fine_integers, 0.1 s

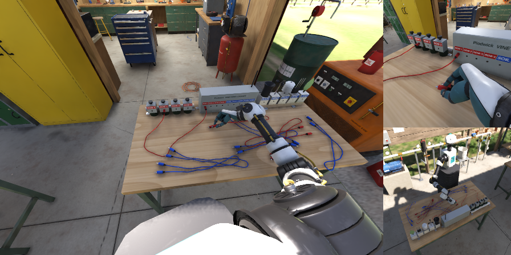R 503 -370 59, 1 64 -77, 100 -1 0, 2, tips 16 35 124, 16 58 126, 7 44 64, -10 41 57, -22 41 52. Base. Head -22 48. Camera 71 -35 635, 61 -25 -75, -37 -93 0
50333,-37045,5936,-18285,-18087,-6643,164,1569,3470,12448,1576,5838,12551,674,4432,6367,-970,4088,5684,-2151,4080,5186,0,0,0,-3829,8383

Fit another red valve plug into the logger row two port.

50885,-38721,11654,-19566,-16915,-7062,0,1592,4272,12214,1691,5137,12314,670,4502,6330,-1054,4273,5703,-2112,4060,5197,-7,-6,-4,-3826,8382
